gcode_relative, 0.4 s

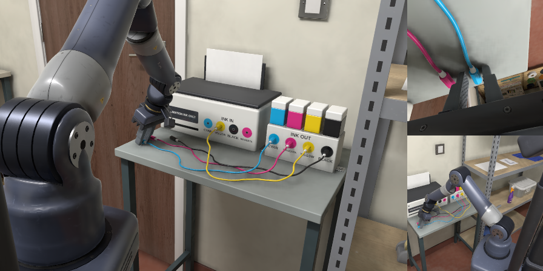R 630 12 15, 21 37 -90, -87 50 0, 24. Camera -397 -266 458, 92 8 -38, 10 -99 3

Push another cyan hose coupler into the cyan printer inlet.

G91 G1 X0.0 Y0.0 Z0.0 A0.0 B0.0 C0.0 S1.7
